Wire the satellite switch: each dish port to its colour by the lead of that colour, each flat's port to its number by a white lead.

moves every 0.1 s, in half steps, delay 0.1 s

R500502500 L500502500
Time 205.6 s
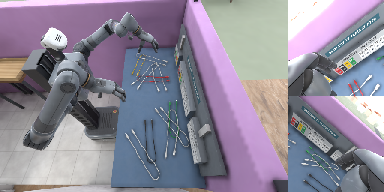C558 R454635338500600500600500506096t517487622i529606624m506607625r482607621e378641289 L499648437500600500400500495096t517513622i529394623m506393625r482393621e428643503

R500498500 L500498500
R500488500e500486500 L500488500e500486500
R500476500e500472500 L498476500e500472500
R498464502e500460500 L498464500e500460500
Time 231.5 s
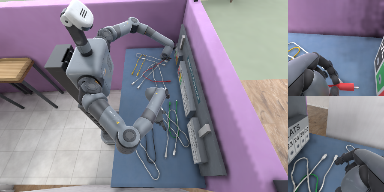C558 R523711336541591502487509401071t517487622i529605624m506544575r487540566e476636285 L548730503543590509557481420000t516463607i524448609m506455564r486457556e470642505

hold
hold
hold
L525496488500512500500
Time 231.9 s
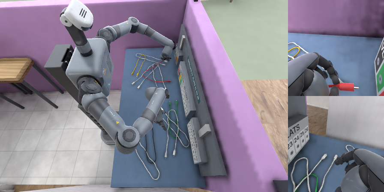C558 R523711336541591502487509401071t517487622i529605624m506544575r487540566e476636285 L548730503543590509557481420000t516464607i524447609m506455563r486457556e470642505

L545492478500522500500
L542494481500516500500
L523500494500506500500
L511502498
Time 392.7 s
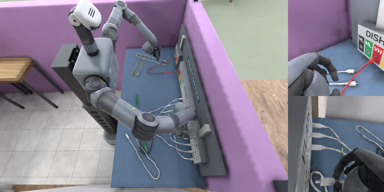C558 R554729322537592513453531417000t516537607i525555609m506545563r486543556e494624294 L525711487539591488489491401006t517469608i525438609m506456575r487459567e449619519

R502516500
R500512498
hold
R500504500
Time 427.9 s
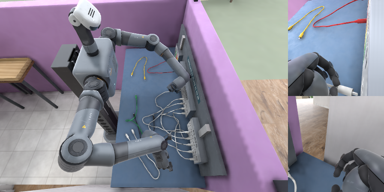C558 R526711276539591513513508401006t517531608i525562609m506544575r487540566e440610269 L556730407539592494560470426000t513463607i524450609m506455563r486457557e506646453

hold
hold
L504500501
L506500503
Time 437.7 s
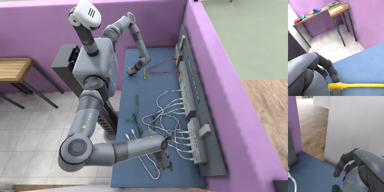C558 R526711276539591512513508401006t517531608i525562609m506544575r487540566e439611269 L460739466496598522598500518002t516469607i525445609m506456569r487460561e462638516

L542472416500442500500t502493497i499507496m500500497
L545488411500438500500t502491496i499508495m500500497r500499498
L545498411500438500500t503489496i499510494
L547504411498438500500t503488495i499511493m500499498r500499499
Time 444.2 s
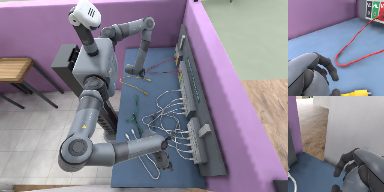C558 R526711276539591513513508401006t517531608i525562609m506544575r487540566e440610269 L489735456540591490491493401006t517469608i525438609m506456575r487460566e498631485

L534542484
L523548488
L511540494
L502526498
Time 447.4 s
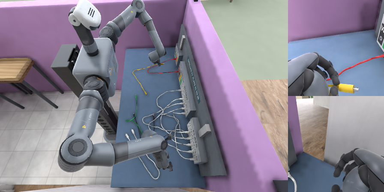C558 R526711276539591513513508401006t517531608i525562609m506544575r487540566e440610269 L528720479542591501535485408000t515463607i524449609m506455563r486457556e482611501

L584524552496472497500e530526479
L569530535496482497500t505485492
L545530519498492498500
L523520508
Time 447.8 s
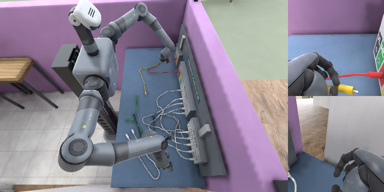C558 R526711276539591512513508401006t517531608i525562609m506544575r487540566e440610269 L546724489542591506552482417000t514462607i524449609m506455563r486457557e487617498

Lt506486493i499513490
Lt505491496i499509494
L500500500500500500500t505495498i500506496
Lt504496499i499505497m500501502r500501501
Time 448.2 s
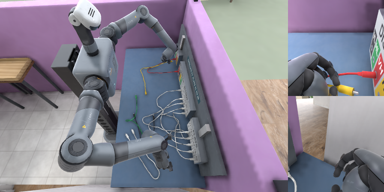C558 R526711276539591513513508401006t517531608i525562609m506544575r487540566e440610269 L549727490542590506553481417000t513462607i524449609m506455563r486457557e489619496

Lm500501503r500501502
Lm500501503r500501503
hold
L498502500
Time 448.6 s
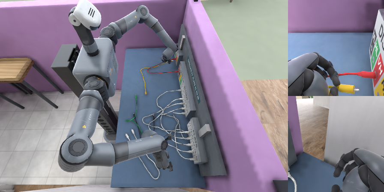C558 R526711276539591513513508401006t517531608i525562609m506544575r487540566e440610269 L549727490542591506553481417000t514463608i524449610m506456566r487458558e489619496

hold
Lt504494497i500506496
hold
Lt504492496i500507495m500499499r500500499
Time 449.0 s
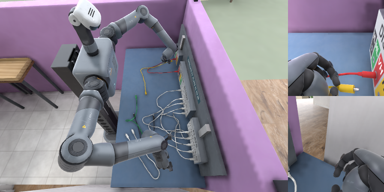C558 R526711276539591513513508401006t517531608i525562609m506544575r487540566e440610269 L549727490542591506553481417000t514463608i524449610m506456567r487458560e489619496

L506502499500500502500t504493497m500499498r500499498
L522506500498500510500t504494497i500505496m500500499r500500499
L536508501495502513500
L535506500t504493497i500507496
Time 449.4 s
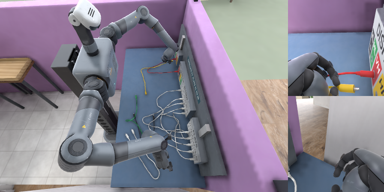C558 R526711276539591513513508401006t517531608i525562609m506544575r487540566e440610269 L550727490539592506553482417000t514463608i524449610m506455565r487458558e490620495

L522506500
L510512500500500500500t503495498i499506497
L504516501m500500501r500500501
L502514500m500500502
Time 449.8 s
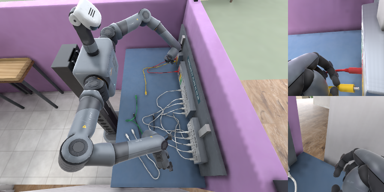C558 R526711276539591513513508401006t517531608i525562609m506544575r487540566e440610269 L556729490536593504554483417000t515463608i524449610m506456565r487458558e493623493

L502508500r500500502
Lm500500502
hold
hold
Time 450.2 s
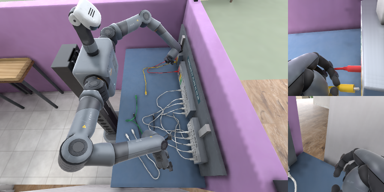C558 R526711276539591513513508401006t517531608i525562609m506544575r487540566e440610269 L556730490536593504554483417000t515463608i524449610m506456568r487458560e493625492

L502502498
L505502497
L509502498
L511502498
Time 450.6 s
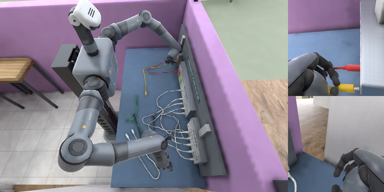C558 R526711276539591513513508401006t517531608i525562609m506544575r487540566e440610269 L557730490536593504554483417000t515463608i524449610m506456568r487458561e493625492

L510502500
L512500500r500501500
L512498500500500498500i500505496m500500501r500501501
L510496500501502496500
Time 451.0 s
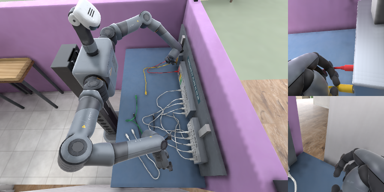C558 R526710276539591513513508401006t517531608i525562609m506544575r487540566e440610269 L558730490535593504554483417000t514463608i524449610m506456568r487459561e494626491

L510494500501502494500m500500501r500500501
R500504498 L513492498501502494500m500500501r500500501
L513490496501502494500
L513490498501502494500t504495498i499507496
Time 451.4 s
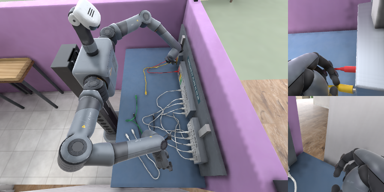C558 R525711276539591513513508401006t517531608i525562609m506544575r487540566e440610269 L558729490538592505552482417000t513462608i524448610m506456570r487459562e494625491

hold
Lt505494497i500508495
hold
Lt505493497i499509495m500500499r500500499
hold
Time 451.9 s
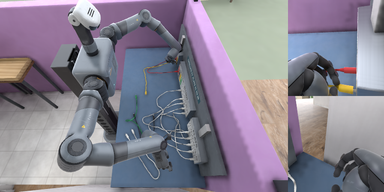C558 R525710276539591513513508401006t517531608i525562609m506544575r487540566e440610269 L559728490540592505552482416000t513462608i524448610m506456569r487459562e493624492

R504504501 L515500497t505492496i499510494m500500498r500500498
L517498495t505491495i499511493
L520498491
L524498490t506490495i499512492m500500499r500499499
L524498490
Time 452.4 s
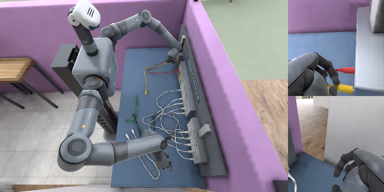C558 R525710276539591512513508401006t517531608i525562609m506544575r487540566e440610269 L559728490540592505552482416000t512461607i524447610m506456568r487459560e494624491

L527498489t507490494i499514491m500500499
L529498487
L525500488t507489494i499516490m500500499r500500499
R502504498 L525498486498504498500
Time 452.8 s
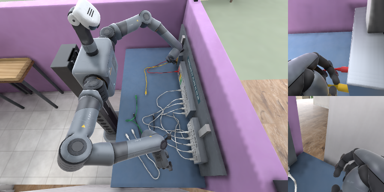C558 R525710276539591513513508401006t517531608i525562609m506544575r487540566e440610269 L560728489539592505553482417000t512460607i525446610m506456567r487458559e494625490

Lt507488493i499517489m500500498r500500498
R505506497 L514500488
L505500493t507487492i498518487m500499498r500499499
L497500493
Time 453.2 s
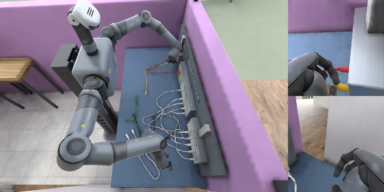C558 R525710276539591512513508401006t517531608i525562609m506544575r487540566e440610269 L560728489540591505552482416000t512460607i525446611m506456565r487458557e494625490

L491500494
R502504500 L491500496
hold
R500502500 L496500497
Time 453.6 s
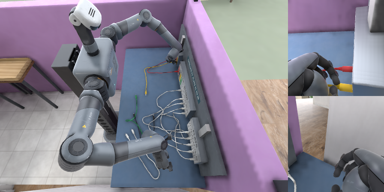C558 R526711276539591512513508401006t517531608i525562609m506544575r487540566e439610269 L560728489540591504551481416000t514461608i524447610m506455564r486457557e494623492

L496500497500500500500
R500502500 Li499517488r500500499
R500502500 L498500498t505491494i499511492m500501502r500501501
L500500498t504502498i500498496m500500506r500502506
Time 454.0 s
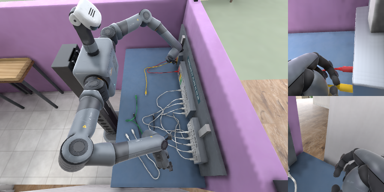C558 R526711276539591512513508401006t517531608i525562609m506544575r487540566e440610269 L560728489540591504552481416000t514461608i524448610m506455564r486457557e493623492

L500498498t503509500i501490499m500502508
L498492498t503510501i501488500m500501508r500501506
R498502498 L486474497t502508501i501490501r500501505
R498502498 L469460492500506500500t501503500i501496500m500499503
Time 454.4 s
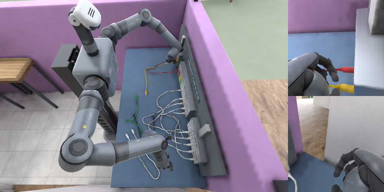C558 R526711276539591513513508401006t517531608i525562609m506544575r487540566e440610269 L559726489540591504551481416006t517470608i525438609m506457573r487460564e493623492

L452458473502526500500i500499500
L440464450504550501500i500501500e465444522
L441472434504564501500
L448480429504570501500
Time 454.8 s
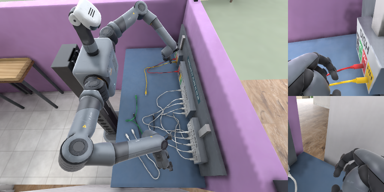C558 R526711276539591513513508401006t517531608i525562609m506544575r487540566e440610269 L548717481540591496528483406009t518472607i526436609m506456575r487460567e487613497

L453488426504572501500
L457492425502574498500
L459496425502574498500
L461498426502572498500e477498516
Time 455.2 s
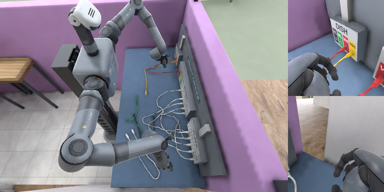C558 R526711276539591513513508401006t517531608i525562609m506544575r487540566e440610269 L538714465534591478475486404009t518472607i525436609m506456575r487460567e480607501

L463502424503572496500e481502515
L465508424503572496500
L467514425501572496500e492508509
R500502500 L467520425499572496500e492520513
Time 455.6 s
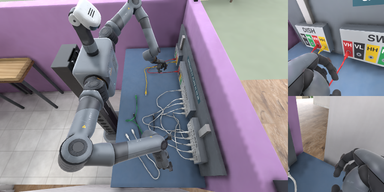C558 R526711276539591513513508401006t517531608i525562609m506544575r487540566e440610269 L530715448520592465428489431009t518472607i525436609m506456575r487460567e477606503

L467528425499574496500e498530512
L469538427499572496500e507538507
L474556432499568496500e516556503
L479572439498560498500e520572500
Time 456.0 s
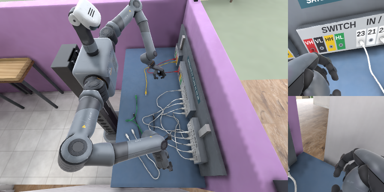C558 R526711276539591513513508401006t517531608i525562609m506544575r487540566e440610269 L522721431502591459403492478009t518472607i525436609m506456575r487460567e478612505

L485572459498536498500e516574499
L493560482498512500500e511558498
L499538496
L500514500
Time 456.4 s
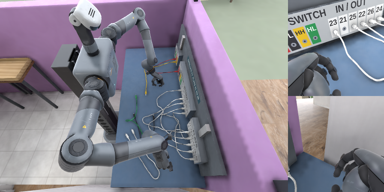C558 R526711276539591513513508401006t517531608i525562609m506544575r487540566e440610269 L519735424493591460400493501009t518472607i525436609m506456575r487460567e481626504

hold
hold
B499500500
B490500500
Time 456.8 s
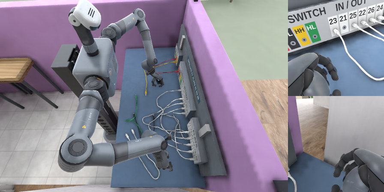C558 R526711276539591513513508401006t517531608i525562609m506544575r487540566e440610269 L519735424493591459400493501009t518472607i525436609m506456575r487460567e482628504

B476500500
B461500500
B453500500
B454500500
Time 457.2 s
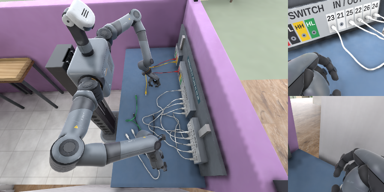C558 R515711276539591513513508401006t517531608i525562609m506544575r487540566e431610269 L508736424492591459400492501009t518472607i525436609m506456575r487460567e472628504

B463500500
L508506501500500500500 B479500500
hold
hold
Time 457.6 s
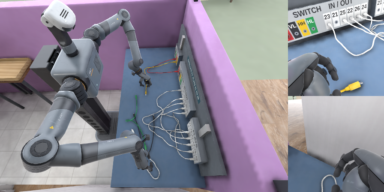C558 R499710275540591513513508401006t517531608i525562609m506544575r487540566e414610268 L493734424494591459400494501009t518472607i525436609m506456575r487460567e456628504

hold
hold
hold
hold
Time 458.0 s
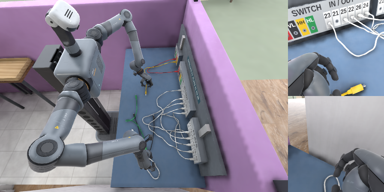C558 R501711276539591513513508401006t517531608i525562609m506544575r487540566e415610268 L495735424493591459400493501009t518472607i525436609m506456575r487460567e457628504

hold
hold
hold
hold
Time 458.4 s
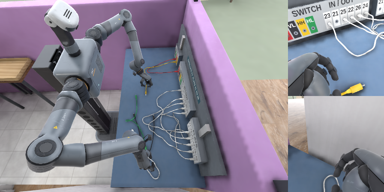C558 R501711275539591513513508401006t517531608i525562609m506544575r487540566e415610268 L495735424493591459400493501009t518472607i525436609m506456575r487460567e457628504

L495514485e502522500
L495530473500502500500e500550498
L497546473e489570506
L499550484e478576508
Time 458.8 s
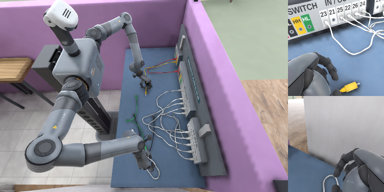C558 R501711275539591513513508401006t517531608i525562609m506544575r487540566e415610268 L494739420493591460400493502009t518472607i525436609m506456575r487460567e457633504

L497538493e476556510
L498524500500500498500e483534505
L498512500e494514501
Le498504502
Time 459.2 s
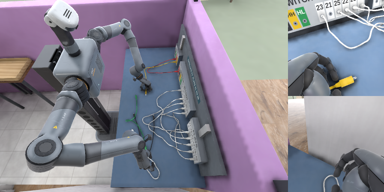C558 R501711276539591512513508401006t517531608i525562609m506544575r487540566e415610268 L494746419493591460400493502009t518471607i525436609m506456575r487460567e453645505

Lt499500501
hold
Lt499499501i500502500
Lt500496501i500505500
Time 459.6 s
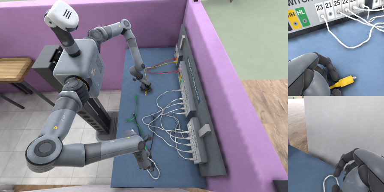C558 R501711275539591513513508401006t517531608i525562609m506544575r487540566e415611268 L494746419493591460400493502008t518471607i525436609m506456575r487460567e453646505

hold
Li500505500
Li499505500
Lt499498500i499505500
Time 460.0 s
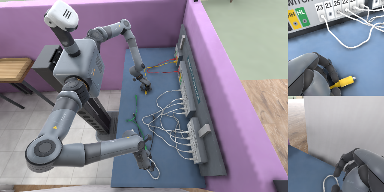C558 R501711275539591513513508401006t517531608i525562609m506544575r487540566e415611268 L493746418493591460400493502002t518467607i525442609m506456575r487460567e453646505

Lt499498500i499505500
Lt499497501i499505500
Lt500499499i500502498m500500499
Lt501491497i500508495m500500497r500500498
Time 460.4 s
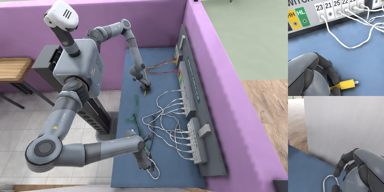C558 R501711275539591513513508401006t517531608i525562609m506544575r487540566e415611268 L494746418493591460400493502000t518466607i524447610m506456575r487460567e453646505

Lt502485494i499513491r500500497
Lt502485494i499514491m500500497r500500497
L502500500m500500497r500500497
L502484500m500500497r500500497
